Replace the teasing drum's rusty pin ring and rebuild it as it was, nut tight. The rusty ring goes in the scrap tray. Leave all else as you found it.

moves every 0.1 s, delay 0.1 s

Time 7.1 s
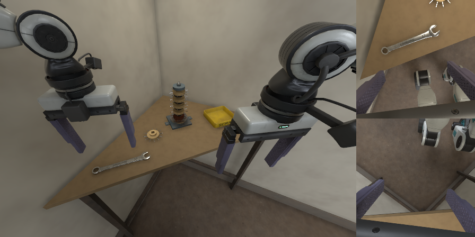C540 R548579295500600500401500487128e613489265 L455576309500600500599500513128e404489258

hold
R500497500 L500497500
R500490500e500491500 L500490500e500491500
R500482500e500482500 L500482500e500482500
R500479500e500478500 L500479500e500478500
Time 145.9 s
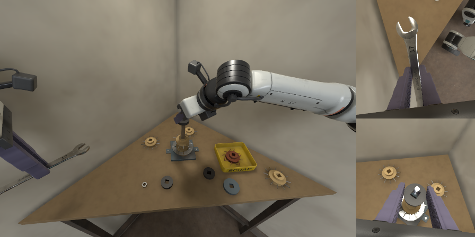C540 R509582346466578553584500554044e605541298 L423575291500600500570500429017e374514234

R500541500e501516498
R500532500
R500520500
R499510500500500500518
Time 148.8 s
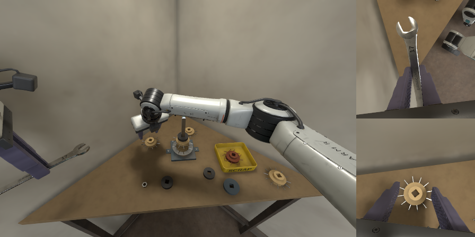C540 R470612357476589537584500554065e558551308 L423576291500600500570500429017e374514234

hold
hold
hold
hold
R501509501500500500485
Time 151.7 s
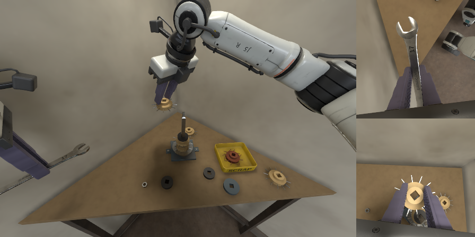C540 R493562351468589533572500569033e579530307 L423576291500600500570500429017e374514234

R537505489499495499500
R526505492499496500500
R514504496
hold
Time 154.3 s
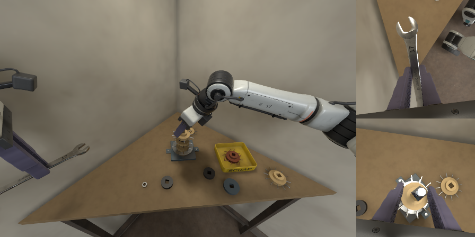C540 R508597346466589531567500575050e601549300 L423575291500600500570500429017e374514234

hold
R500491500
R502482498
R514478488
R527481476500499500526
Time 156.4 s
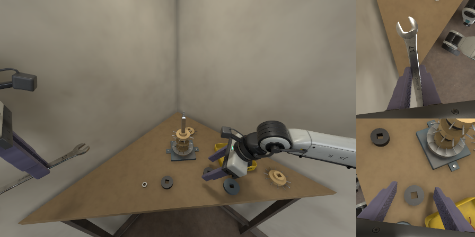C540 R534620317459589520545500589076e630554272 L423575291500600500570500429017e374514234

R500516500
R500507501500500500460
R500502500500500500460
R500501499500500500460
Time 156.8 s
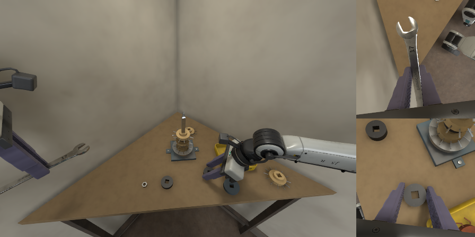C540 R534626317459589520545500589044e629555272 L423575291500600500570500429017e374514234

R500501499500500500490
R500501500500500499490
R500501500500500499490
hold
hold
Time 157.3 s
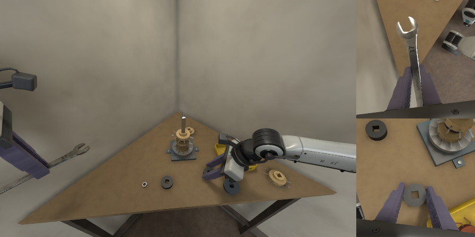C540 R534626317460589521545499589044e629555273 L423575291500600500570500429017e374514234

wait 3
R500490500
R500478500
R500463500
R500452500
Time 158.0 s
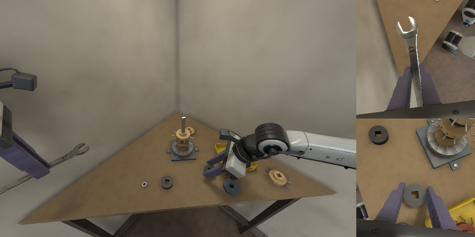C540 R534621317460589521545499589044e629554273 L423575291500600500570500429017e374514234

R499446501
R496445504499499500500
R491444508499497500500
R487443513500495500500e485483523
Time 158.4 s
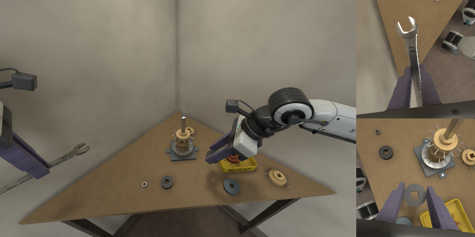C540 R533595318460589520544500590044e629547275 L423575291500600500570500429017e374514234

R483444518500493500500e479479528
R479446522500492500500
R474455527500491500500
R470466532500491501500
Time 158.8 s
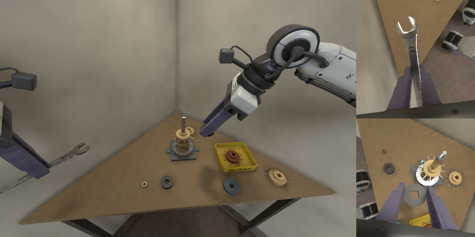C540 R525571326458590515534500594044e619539287 L423575291500600500570500429017e374513234

R468483535501492501500
R469498534501494500500
R475505528501495500500
R482505521501497501500
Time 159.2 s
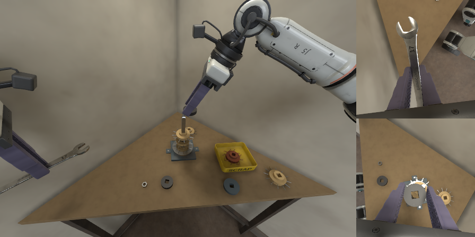C540 R511565341456590509522501598044e602535300 L423575291500600500570500429017e375513234

R491504512
R498502504501500500500
hold
R500500500
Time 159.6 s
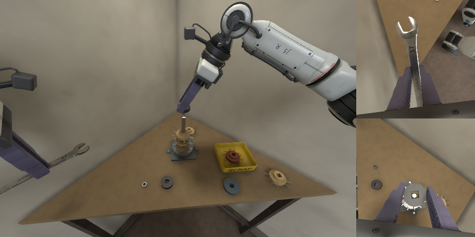C540 R508566345456589509520500598044e596535302 L423575291500600500570500429017e374514234

R500501500
R500506500
R500513500
R500518500
R501521500
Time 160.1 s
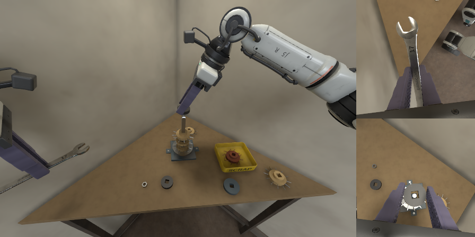C540 R507569345456589509520500598044e597536302 L423575291500600500570500429017e374514234

R500523500
R500526500
R500532500
R500537500
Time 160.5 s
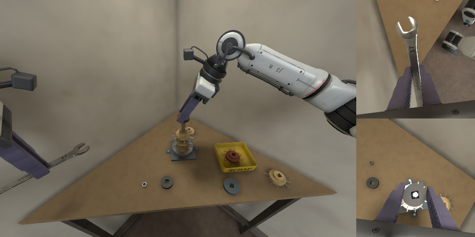C540 R508579345456589509520500598044e598541302 L423575291500600500570500429017e374514234

R500532500
R500523500
R500513500
R500507500500500500518
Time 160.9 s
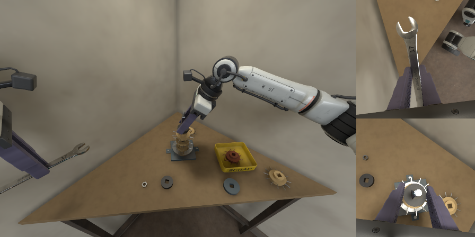C540 R508591345456589509520500598044e600548300 L423575291500600500570500429017e374514234

hold
hold
hold
hold
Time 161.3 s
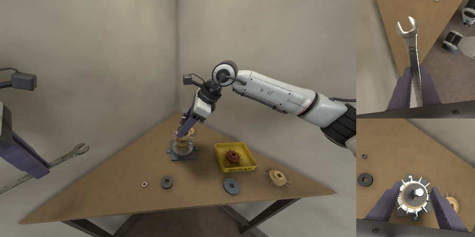C540 R508594345456589509520500598062e600549300 L423575291500600500570500429017e374514234

hold
R500489500
R504479499
R523477495
R544482491500501499503
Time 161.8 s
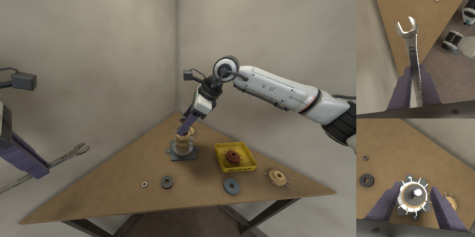C540 R508590345456589509520500598062e600547300 L423575291500600500570500429017e375514234

R556493486498505498500
R560505482496510495500e542495468
R560516479495513493500e536495468
R559521478494515491500
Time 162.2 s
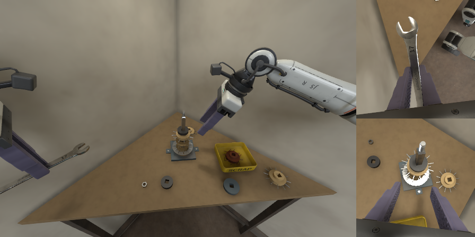C540 R531586339460591510528501596065e617544289 L423575291500600500570500429017e374514234

R559524477493517491500
R559524477494517491500
R559523477494516491500
R559523477493516491500
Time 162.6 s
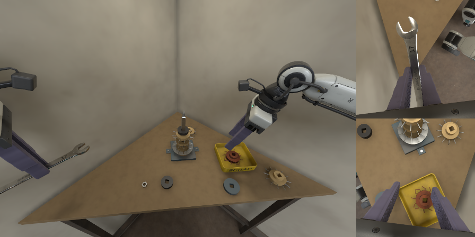C540 R557596329474596511551504586065e630544273 L423575291500600500570500429017e374514234

R559523477493517490500
R558522476494517490500
R556521477494516491500
R552520479495514492500
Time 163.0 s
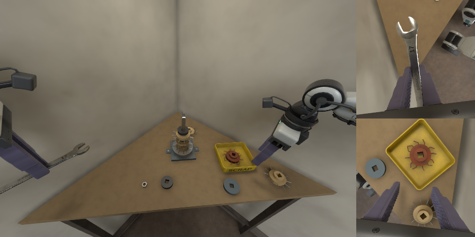C540 R582606318490599506572503570065e638543257 L423575291500600500570500429017e374514234

R540515484496511494500
R527510489497508496500
R513505495
R504502498
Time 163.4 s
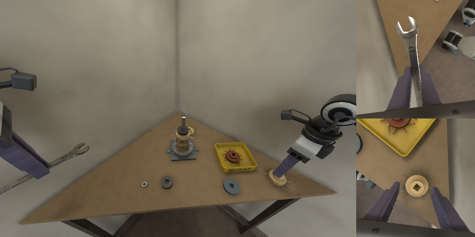C540 R600613311499600501583501556065e641540247 L423575291500600500570500429017e374514234

R500500500500500499500
hold
hold
R500508500500500500485
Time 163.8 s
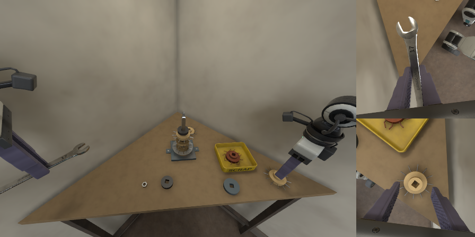C540 R601613310500600500583500555065e641540247 L423575291500600500570500429017e374514234

R499517500
R499522500
R500522500
R501516500
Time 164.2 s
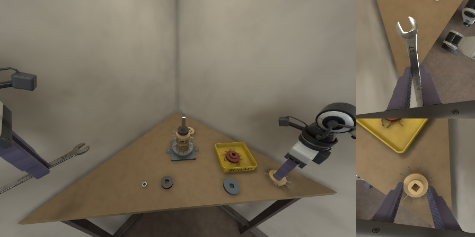C540 R601619310500600500583500555050e641541248 L423575291500600500570500429017e374514234

R500508500500500500460
R500503500500500500460
R500501500500500500467
hold
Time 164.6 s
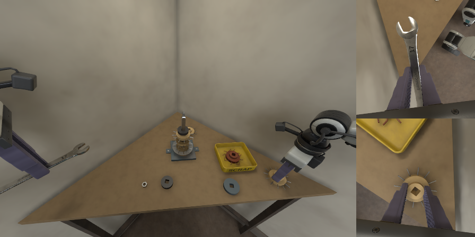C540 R601624311500600500583500555032e641542248 L423575291500600500570500429017e375514234

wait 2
R500490500
R500476500
R500461500
R499451500
